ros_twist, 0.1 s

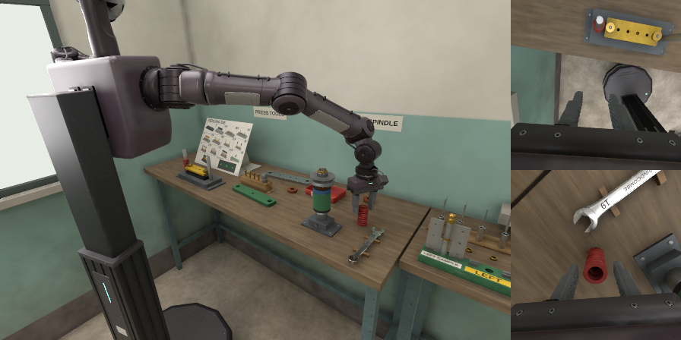R 352 -709 67, 0 0 -100, -64 77 0, 51. L 440 270 317, 0 0 -100, -27 -96 0, 38. Base. Camera -515 -729 561, 83 41 -37, 41 -91 -8

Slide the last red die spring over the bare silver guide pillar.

right_twist: {linear: {x: 0.000, y: 0.000, z: 0.000}, angular: {x: 0.00, y: 0.00, z: 0.00}}
right_gripper: {position: 0.011}
left_twist: {linear: {x: 0.000, y: 0.000, z: 0.000}, angular: {x: 0.00, y: 0.00, z: 0.00}}
left_gripper: {position: 0.038}
cmd_vel: {linear: {x: 0.000, y: 0.000}, angular: {z: 0.00}}
